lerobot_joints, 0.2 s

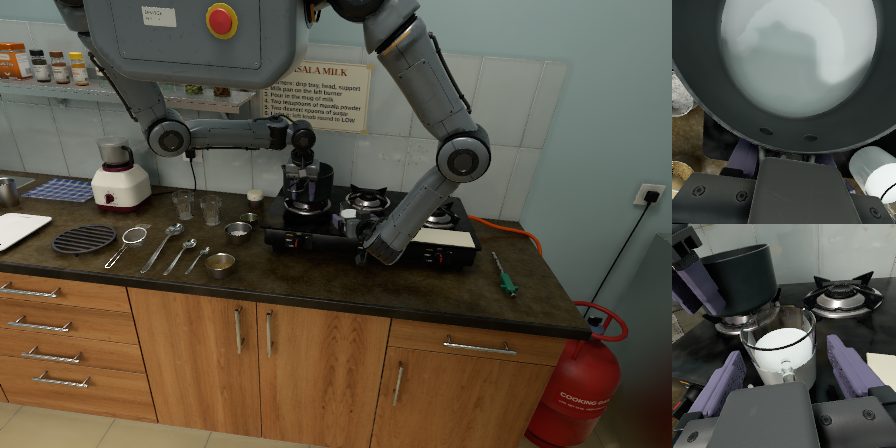R joints -2 46 -77 78 56 15 51, 348 -259 150, 90 37 -21, 38 -92 0, 94. L joints 18 -5 -52 75 -20 -82 72, 414 -97 181, 20 0 -98, 0 -100 0, 44. Torso joints 712. Base. Camera -712 -287 693, 88 6 -47, 10 -99 6
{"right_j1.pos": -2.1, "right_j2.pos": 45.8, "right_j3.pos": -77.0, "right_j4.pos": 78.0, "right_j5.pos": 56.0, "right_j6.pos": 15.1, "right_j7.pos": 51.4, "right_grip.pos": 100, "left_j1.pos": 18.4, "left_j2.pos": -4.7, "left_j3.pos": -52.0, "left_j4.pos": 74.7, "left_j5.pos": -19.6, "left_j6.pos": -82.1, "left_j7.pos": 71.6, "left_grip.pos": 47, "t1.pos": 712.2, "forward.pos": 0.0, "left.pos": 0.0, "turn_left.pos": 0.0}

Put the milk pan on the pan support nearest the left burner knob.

{"right_j1.pos": -1.3, "right_j2.pos": 45.5, "right_j3.pos": -76.7, "right_j4.pos": 77.9, "right_j5.pos": 55.0, "right_j6.pos": 14.5, "right_j7.pos": 51.2, "right_grip.pos": 100, "left_j1.pos": 18.6, "left_j2.pos": -4.8, "left_j3.pos": -52.3, "left_j4.pos": 74.6, "left_j5.pos": -19.4, "left_j6.pos": -82.5, "left_j7.pos": 71.7, "left_grip.pos": 37, "t1.pos": 712.3, "forward.pos": 0.0, "left.pos": -0.1, "turn_left.pos": 0.0}
